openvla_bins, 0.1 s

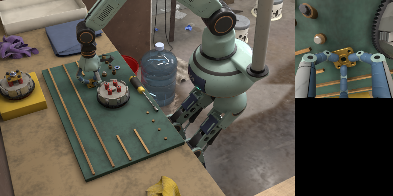R -241 -68 1443, 0 74 67, -35 62 -70, 27, tips 0 -22 132, 18 10 133, -18 10 132. Base. Camera 940, 0 -74 -67

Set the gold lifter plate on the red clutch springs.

128 126 127 128 128 128 21 128 128 128 128 128 128 128 128 128 128 128 128
